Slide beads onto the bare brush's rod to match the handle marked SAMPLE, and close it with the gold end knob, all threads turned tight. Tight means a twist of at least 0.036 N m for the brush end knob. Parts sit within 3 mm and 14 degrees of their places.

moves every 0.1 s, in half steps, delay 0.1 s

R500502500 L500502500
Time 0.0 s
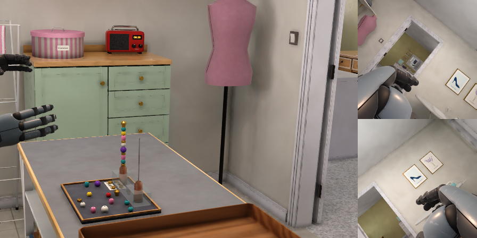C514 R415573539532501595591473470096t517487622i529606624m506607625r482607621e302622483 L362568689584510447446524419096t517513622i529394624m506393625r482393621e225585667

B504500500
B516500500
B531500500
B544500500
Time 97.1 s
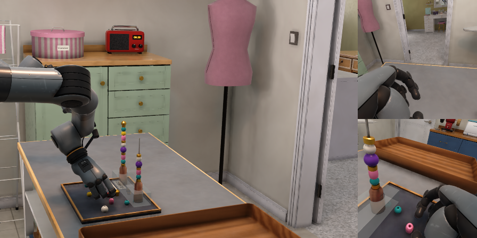C514 R451653618535590524550504413011t517527607i526566609m506544574r487540567e436559560 L411610702541587472443500418010t517472607i526436609m506456575r487460566e292538704

hold
hold
R506510498
R515520496
R514524499
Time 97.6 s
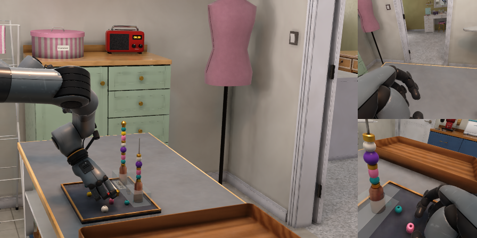C514 R452654618535590525550504413011t517527607i526566609m506544574r487540567e436560560 L411610702541587472443500418010t517472607i526436609m506456575r487460566e292538704

R510524500
R506520501
R503514500
R502508499
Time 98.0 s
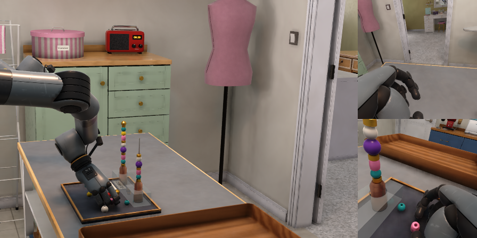C514 R454658618535590525550504413011t517527607i526566609m506544574r487540567e435563561 L411610702541587472443500418010t517472607i526436609m506456575r487460566e292538704

R502504499
hold
Rt500502500i500498500
Rt500504500i499495500
hold
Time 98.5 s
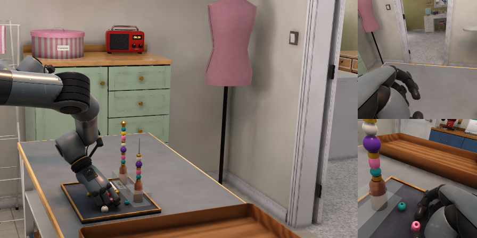C514 R454659618535590525550504413010t517528607i526565609m506544574r487540567e435563561 L411610702541587472443500418010t517472607i526436609m506456575r487460566e292538704

Rt500503500i499495500
Ri499495500
Ri500495500
Rt500502500i500495500
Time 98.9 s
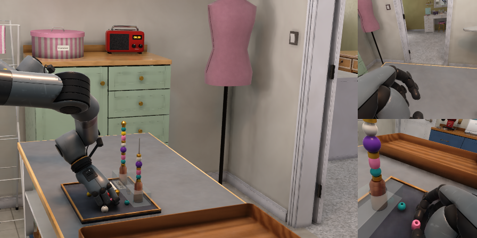C514 R454659618535590525550504413003t517531608i525559609m506544574r487540567e435563561 L411610702541587472443500418010t517472607i526436609m506456575r487460566e292538704

Rt500500499i500499499
Rt501502498i500499498m500500497r500500497
hold
R500498500t501505499i500496499m500500497r500500497
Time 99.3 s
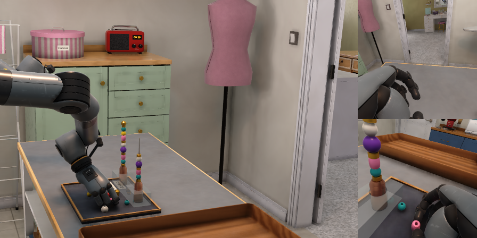C514 R454659618535590525550504413003t517531607i525557608m506544573r487540565e435563561 L411610702541587472443500418010t517472607i526436609m506456575r487460566e292538704

R499492498m500500497r500500497
R498484497500498500500m500500497r500500497
R499468496500496500500m500500497r500500497
R503450495500492500500t501503499m500500497r500501498
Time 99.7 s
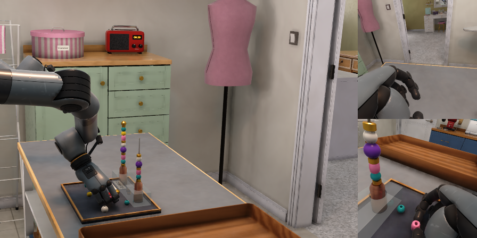C514 R454656617535590525551504414001t517532607i525557609m506544569r487540561e436562560 L411610702541587472443500418010t517472607i526436609m506456575r487460566e292538704

R512432496501488502500r500501498
R518420496501486502500
R523414494500484500500
R528412496499480498500t501502499i500497499
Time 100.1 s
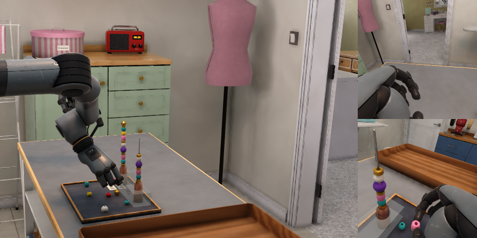C514 R457640617532590529559505419002t517532608i525557609m506544567r487541559e437551554 L411610702541587472443500418010t517472607i526436609m506456575r487460566e292538704

R533412500500480500500m500500501r500500501
R535414503500482500500
R537418504500482500500
R537424509500484500500
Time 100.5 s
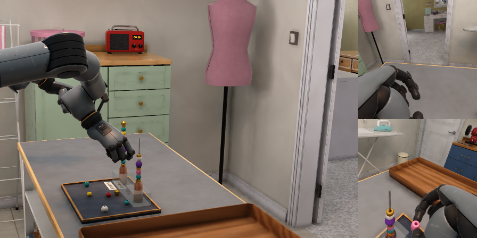C514 R464620617528590533570505429002t517531608i525556609m506544568r487541560e436538543 L411610702541587472443500418010t517472607i526436609m506456575r487460566e292538704

R536436513500488500500
R529454518500492500500
R522470515500494500500
R514484512
